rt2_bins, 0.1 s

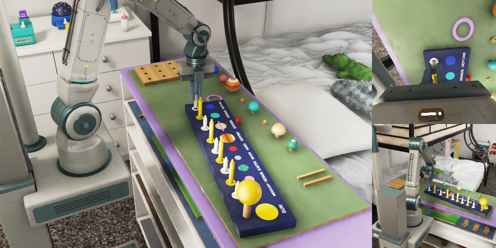R 465 57 84, -1 0 -100, 98 -20 -1, 10. Base. Camera -49 -999 754, 34 76 -56, 91 -42 -1

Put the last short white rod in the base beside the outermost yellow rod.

0 128 128 123 128 128 128 255 128 128 128
